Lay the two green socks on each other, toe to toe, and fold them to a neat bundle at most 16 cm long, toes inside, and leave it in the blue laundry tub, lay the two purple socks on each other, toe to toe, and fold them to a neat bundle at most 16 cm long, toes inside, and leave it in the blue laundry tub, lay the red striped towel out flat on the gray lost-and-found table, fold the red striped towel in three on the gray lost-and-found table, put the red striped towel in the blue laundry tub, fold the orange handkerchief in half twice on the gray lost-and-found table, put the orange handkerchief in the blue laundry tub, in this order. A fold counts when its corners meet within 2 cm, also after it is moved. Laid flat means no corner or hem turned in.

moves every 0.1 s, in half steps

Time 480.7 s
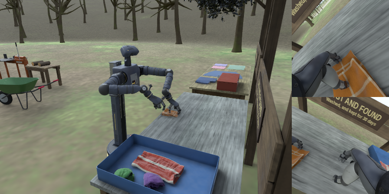C521 R526669625519596519588491453051t515514624i524580626m506580625r490540566l478539560e416620611 L565706680498600501412498547071t515496625i524410625m507410625r490460566l479461559e561625765

L502502499t500490499i500512500m500512500
L504502498
L504502498t500495500i500505500m500505500
L504502498t500496500i500503500m500503500
L506502498t500497500
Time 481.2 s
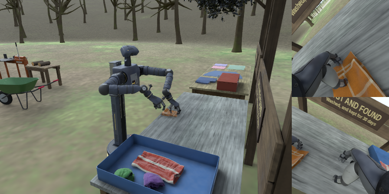C521 R526669625519596519588491453051t515514624i524580626m506580625r490540566l478539560e416620611 L566706680498600501412497547050t515487624i524422625m506421625r490460566l479461559e561626764

L506502498501500502500t501484499i499508500m500507499r500499498l500500498
L506502498t502473495i499513498m499513497r500500497
L506502498t501477495i499513498l501500497
L506500498t500490498i500509499m500508499r500500497
L506498498t499502501m500503501r500500497l501499497
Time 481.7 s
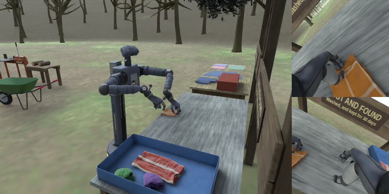C521 R526669625519596519588491453051t515514624i524580626m506580625r490540566l478539560e416620611 L568706679497600502412496547011t516462620i523436623m506435623r490460562l479461556e561626764

Lt499506503i500501501
Lt499506502m500501501r500500497l500500498
Lt500505502i500500501l500499498
Lm500501501r500499499
Lt500503501l500499500
Lr500499502l500500502
L500500500501500502500r500500502
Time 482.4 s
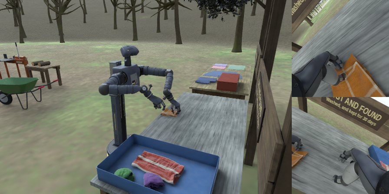C521 R526669625519596519588491453051t515514624i524580626m506580625r490540566l478539560e416620611 L568706679497600502412496547019t515470624i523437625m506436625r490459560l478459554e561626764

L502498499505500511500t500505501i501495501m501495501l501501502e499492498
L504496498510500519500t500512501i501487501m501487501r500501503l501502503
L504496498510500519500t500517501i501482501m500483501r500502503l500501504
L502498499510500518500t500514500i500485500m500487500r500501503
L502500499507500512500i500487500m500490500r500500502l500500502
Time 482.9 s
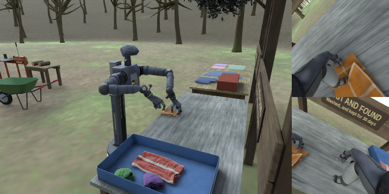C521 R526669625519596519588491453051t515514624i524580626m506580625r490540566l478539560e416619611 L568704679483598509413481546049t515486625i524423626m506421625r490461564l479461558e560625763

L502502499i500490499m500493499
L501502502502502504500m500495500r500499501
L501502502i500494500
L501498502500500500500i500496500
L499494503m500499500r500500501
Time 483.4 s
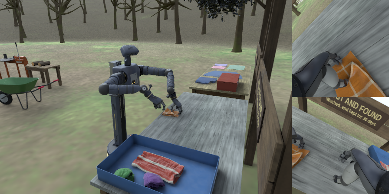C521 R526669625519596519588491453051t515514624i524580626m506580625r490540566l478539560e416619611 L568704679480597510414477546059t515489624i524415625m506415625r490460565l479461559e560625763

L496488502498500494500t500498500i500499500
L493482503496500491500t500492500i500505501m500503500r500500499l500500499
L488478507496500491500t501485498i500510500m500507499r500500497l500500498e505476507
L485478511497500493500t500499500i500502500m500501500r499500500l500500501
L484486509499500498500t500507500i500501500m500500501r500500501
